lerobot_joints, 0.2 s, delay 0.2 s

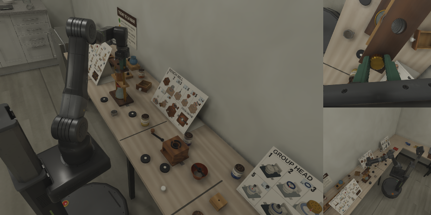R joints -39 43 59 0 78 -78, 565 333 313, 0 1 -100, 88 47 0, 27. Torso joints 530. Base. Camera -97 -709 982, 55 54 -64, 74 -67 7
{"j1.pos": -39.4, "j2.pos": 42.9, "j3.pos": 58.7, "j4.pos": 0.4, "j5.pos": 78.0, "j6.pos": -78.4, "grip.pos": 25, "t1.pos": 529.8, "forward.pos": 0.0, "left.pos": 0.0, "turn_left.pos": 0.0}

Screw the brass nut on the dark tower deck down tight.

{"j1.pos": -39.6, "j2.pos": 42.9, "j3.pos": 58.8, "j4.pos": 0.0, "j5.pos": 77.8, "j6.pos": -29.1, "grip.pos": 0, "t1.pos": 529.8, "forward.pos": 0.0, "left.pos": 0.0, "turn_left.pos": 0.0}
